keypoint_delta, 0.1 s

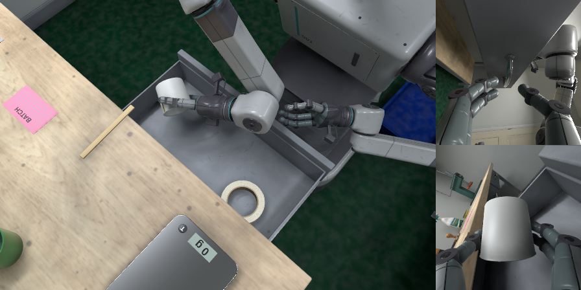R -123 755 449, -86 36 36, 50 77 41, 72, tips 0 -47 146, 12 42 147, -12 42 147. L 177 821 449, -99 -13 2, 13 -99 -1, 32, tips 0 25 145, 12 -25 147, -12 -24 147. Camera 866, -2 92 39, 100 2 0

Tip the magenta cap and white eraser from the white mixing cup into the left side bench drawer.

R499504495509513510499475516t500512499i500491499m500491499 L500500500501496500500505500t500500500i500500500m500500500
